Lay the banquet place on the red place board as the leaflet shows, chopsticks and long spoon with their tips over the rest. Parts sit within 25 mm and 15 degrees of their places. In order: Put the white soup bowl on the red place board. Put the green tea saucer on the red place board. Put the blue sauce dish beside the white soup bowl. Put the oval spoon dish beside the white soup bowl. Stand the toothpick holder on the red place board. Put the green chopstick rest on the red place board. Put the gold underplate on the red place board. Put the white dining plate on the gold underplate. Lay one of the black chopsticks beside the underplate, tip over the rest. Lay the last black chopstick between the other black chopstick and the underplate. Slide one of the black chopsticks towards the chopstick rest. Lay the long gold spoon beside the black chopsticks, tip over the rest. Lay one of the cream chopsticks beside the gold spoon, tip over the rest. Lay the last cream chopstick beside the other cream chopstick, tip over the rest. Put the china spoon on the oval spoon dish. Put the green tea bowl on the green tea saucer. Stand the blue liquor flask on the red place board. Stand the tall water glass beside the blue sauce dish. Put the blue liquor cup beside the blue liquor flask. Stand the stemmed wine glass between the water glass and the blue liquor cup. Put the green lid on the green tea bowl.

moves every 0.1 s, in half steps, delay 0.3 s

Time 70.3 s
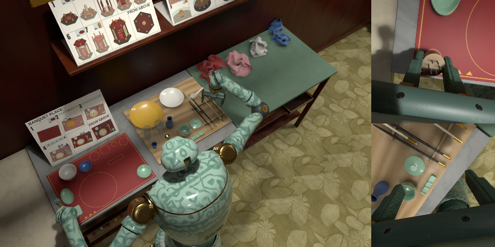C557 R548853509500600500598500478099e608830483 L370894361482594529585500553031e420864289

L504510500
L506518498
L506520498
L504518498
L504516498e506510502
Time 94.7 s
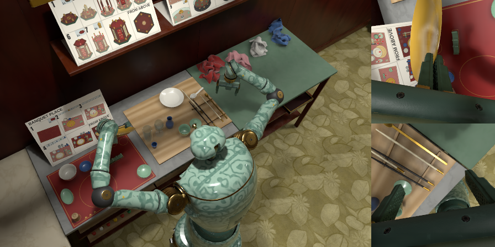C557 R562853529500600500600500492099e625830511 L418839439490592538524539411003e430804348

B502483565
B502485558
B501486551
B501488543
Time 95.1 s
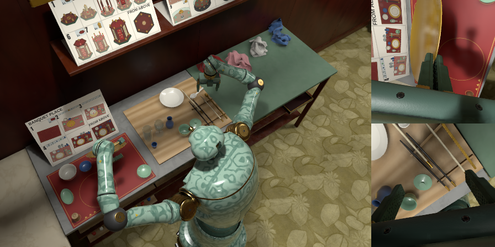C557 R539853533500600500599500511099e607830525 L414839417483592536540539417003e442804332

B501491534
B500493525
B500496516
B500498508
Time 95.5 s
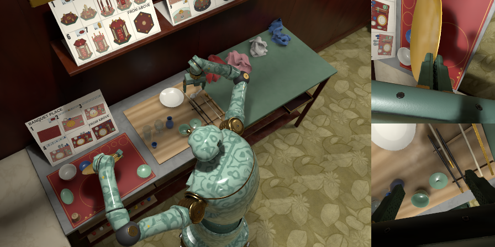C557 R521853532500600500597500525099e588830536 L414839400478592533552540424003e455804318

hold
hold
hold
hold
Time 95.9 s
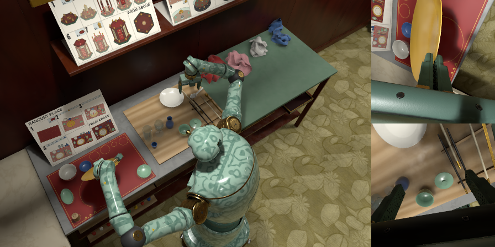C557 R516853531500600500596500529099e581830538 L415839394477592532555539426003e460804314

L478504500
L450512503
L428528505502498502500
L420542505502498504500
L430556505
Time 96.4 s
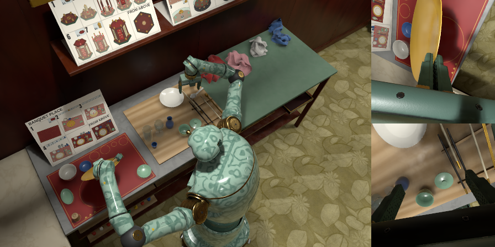C557 R516853531500600500596500529099e581830538 L411840395477592532555539426003e458805316

L448566503502498504500e476530518
L470560500e486524506
L486542500e492518500
L498520498
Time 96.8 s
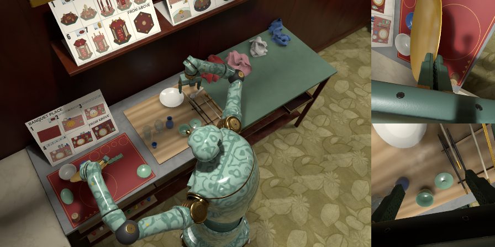C557 R516853532500600500596500529099e581830538 L396851397476592532555540427003e452811322

L502504498
hold
hold
hold
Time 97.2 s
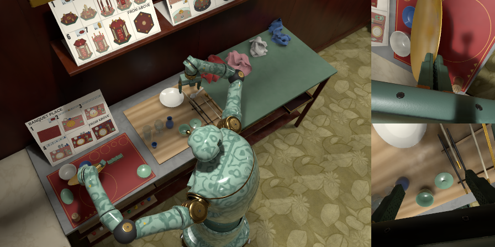C557 R516853531500600500596500529099e581830538 L392859397475591532556541427003e451814322

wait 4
L508514498
L514534496
L518540490
L520534486504502502500
L520530482508502504500
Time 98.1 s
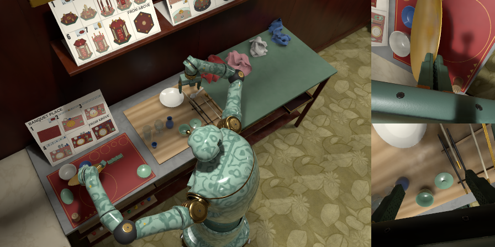C557 R516853532500600500596500529099e581830538 L393861396475591532556541427003e451815322

L520528478510500506500
L522532474514500510500
L526540470518500514500
L526550470522500516500
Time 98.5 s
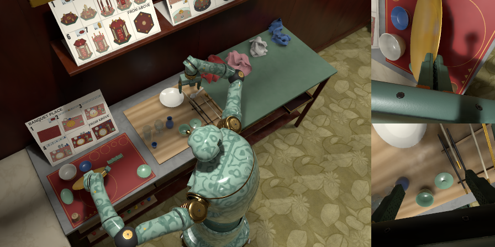C557 R516853532500600500596500529099e581830538 L396870394474590534554543428003e452819315

L526556472522500516500
L524556476518502514500
L520554480516502512500
L516550482516500512500
